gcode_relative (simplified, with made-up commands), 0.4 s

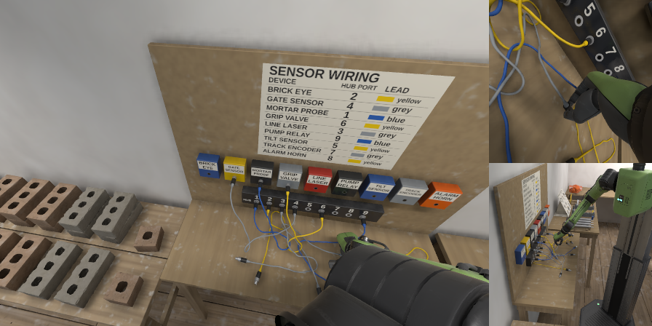R 180 -525 869, -26 -17 -95, 81 -58 -12, 2, tips 14 35 125, 16 60 127, 7 45 62, -10 43 56. Base. Head -34 46. Camera 116 -46 1675, 58 -39 -72, -56 -83 0

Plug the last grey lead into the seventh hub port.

G91 G1 X18.4 Y-3.7 Z-2.8 A0.8 B-2.9 C15.5 S0.0
